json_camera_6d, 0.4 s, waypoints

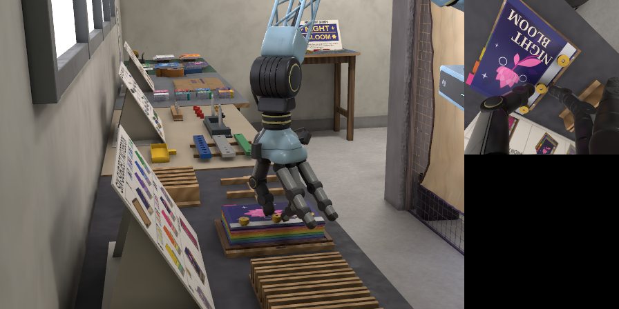R 95 114 1278, 3 97 25, 65 17 -74, 25, tips 0 -25 176, 30 122 159, 0 23 178, -30 122 160. Camera 526, -2 -97 -26
{"arm": {"position": [0.095, 0.114, 1.278], "rotation": [0.759, -0.186, 0.624, 0.651, 0.173, -0.739], "gripper": 0.025, "thumb": [0.000, -0.025, 0.176], "index": [0.030, 0.122, 0.159], "middle": [0.000, 0.023, 0.178], "ring": [-0.030, 0.122, 0.160]}}

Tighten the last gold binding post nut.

{"arm": {"position": [0.095, 0.116, 1.278], "rotation": [0.057, -0.257, 0.965, 0.998, -0.011, -0.062], "gripper": 0.026, "thumb": [0.000, -0.025, 0.176], "index": [0.030, 0.126, 0.156], "middle": [0.000, 0.023, 0.178], "ring": [-0.030, 0.126, 0.156]}}
